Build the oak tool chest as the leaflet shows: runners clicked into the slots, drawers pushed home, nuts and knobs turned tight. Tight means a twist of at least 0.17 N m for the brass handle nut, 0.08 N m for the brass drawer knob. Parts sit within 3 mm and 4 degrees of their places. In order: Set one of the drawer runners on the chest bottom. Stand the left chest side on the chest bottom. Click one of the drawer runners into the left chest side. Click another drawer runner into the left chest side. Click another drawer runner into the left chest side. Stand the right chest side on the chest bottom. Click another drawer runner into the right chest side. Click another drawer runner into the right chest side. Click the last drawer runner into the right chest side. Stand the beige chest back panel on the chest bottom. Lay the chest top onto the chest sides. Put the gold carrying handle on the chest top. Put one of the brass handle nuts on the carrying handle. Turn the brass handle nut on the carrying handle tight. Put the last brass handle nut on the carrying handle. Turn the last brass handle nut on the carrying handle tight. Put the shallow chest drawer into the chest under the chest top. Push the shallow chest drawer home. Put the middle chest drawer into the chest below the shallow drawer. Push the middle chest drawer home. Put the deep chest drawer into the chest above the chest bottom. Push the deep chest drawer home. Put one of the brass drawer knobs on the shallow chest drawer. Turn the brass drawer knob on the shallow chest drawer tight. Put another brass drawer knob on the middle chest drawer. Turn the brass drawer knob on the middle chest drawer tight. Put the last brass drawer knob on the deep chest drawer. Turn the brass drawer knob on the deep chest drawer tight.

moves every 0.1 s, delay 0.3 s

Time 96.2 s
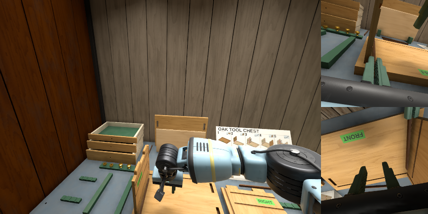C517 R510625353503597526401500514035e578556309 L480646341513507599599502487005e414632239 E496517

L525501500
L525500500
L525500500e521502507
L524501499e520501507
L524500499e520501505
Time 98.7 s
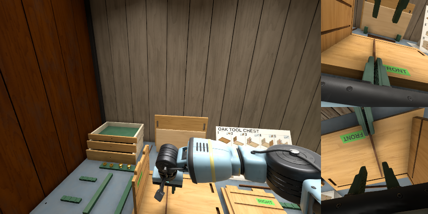C517 R510625353503597526401500514035e578556309 L506646341512506599599502488005e437635244 E496517

L500500500500500500517
hold
hold
hold
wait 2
R497514501500499500500 L499500494
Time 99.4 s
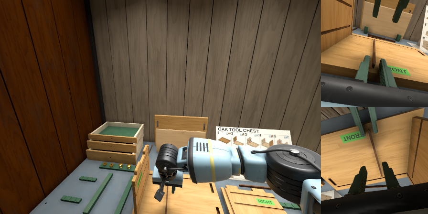C517 R510625353503597526401500514035e578556309 L506646341512506599599502488022e437635244 E496517

R495525502500498500500 L498499486
R497520502 L497499480
R499506501500499500500 L495495478
L490481480
L484467487e482500493
L484465494e483498499
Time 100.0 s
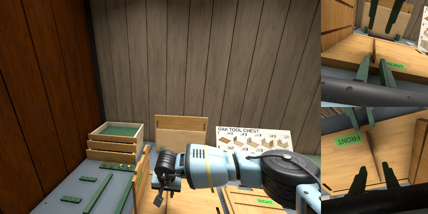C517 R509632353503597526401500512035e576560309 L506646335512507599599502488022e435636240 E496517

L488473498e489498502
L494485500
L498495500
hold
hold
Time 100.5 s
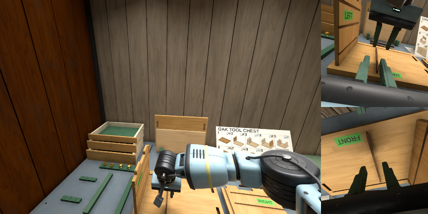C517 R509632353503597526401500511035e576560309 L499631329512507599599502488022e427636236 E496517

R500510503500500500490
R501521507500500500482
R502528508
R502527508
R501524506
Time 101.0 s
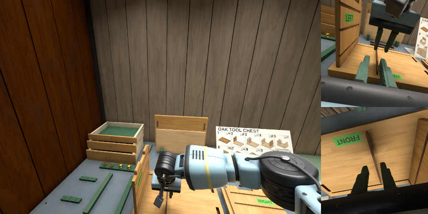C517 R509635354503597526401500511019e575561309 L499631329512507599599502488022e426636236 E496517

R501518504
R500510503
R500504501
hold
hold
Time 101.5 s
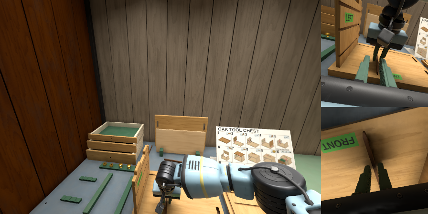C517 R510647357503597526401500511017e572569309 L499631329512507599599502488022e426636236 E496517

R501501500
R500503500
R500505500
R500505500
R500500500
hold
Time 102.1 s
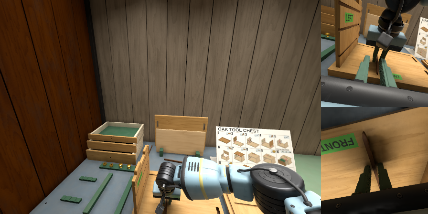C517 R510648358503597526401500511017e572570309 L499631329512507599599502488022e426636236 E496517

hold
hold
hold
hold
R500497500
R500495500
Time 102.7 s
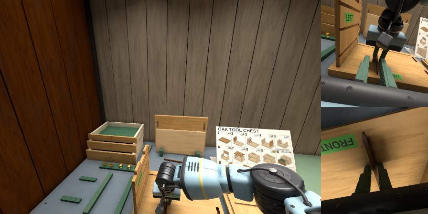C517 R510648358503597526401500511017e572570309 L499631329512507599599502488022e426636236 E496517

R500496500
hold
hold
R500500500500500499484
hold
hold
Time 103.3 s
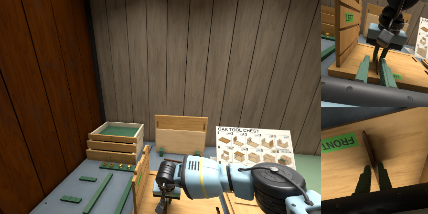C517 R510647357503597526401500511017e572569309 L499631329512507599599502488022e426636236 E496517

hold
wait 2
R500487500 L491492499499500500505
R500475500501500502500 L482483499498500500513
R498471500501500505500 L473476497497500500500
R497476500501500509500 L469472494497500500505e471492502
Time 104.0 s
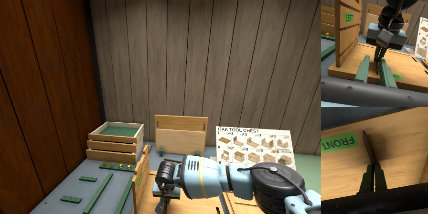C517 R510647357504597526401501511005e572569309 L499631329512507599599502488022e426636236 E496517

R496483501502500513500 L466469494497500500500
R495491502502500516500 L468470498496500500500
R494495502502500518500 L473476509496500500500
R494494503502500518500 L480483521496500500500
R493494503502500518500 L490493526e494490521
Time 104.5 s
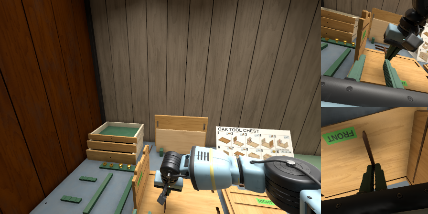C517 R509634358491596528401488511005e580564308 L484618327512512599599501488040e414633237 E496517

R493494503502499518500 L499501525
R493494503502499517500 L502503514
R492493502502500517500 L502501504
R492493502502500518500e514511492
R492493503502500518500 L500500500
